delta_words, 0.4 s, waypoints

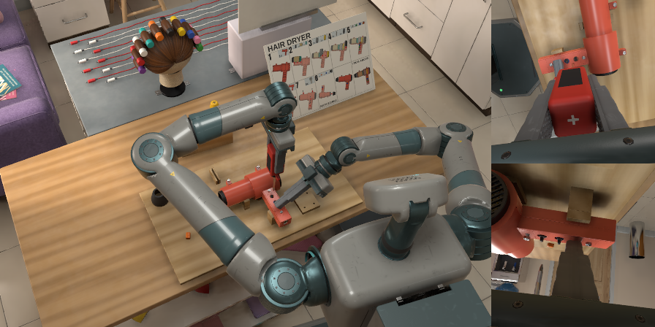R 109 1408 882, -74 58 -35, 44 0 -90, 0. L 88 1236 917, 1 100 -1, -35 1 94, 42. Base. Camera 1502, 0 80 59, 100 0 0

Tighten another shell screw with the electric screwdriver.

R right 1 down 4 tipaway 0 L left 11 down 12 away 22 tipaway 1 cw 1 close 10 B500500500
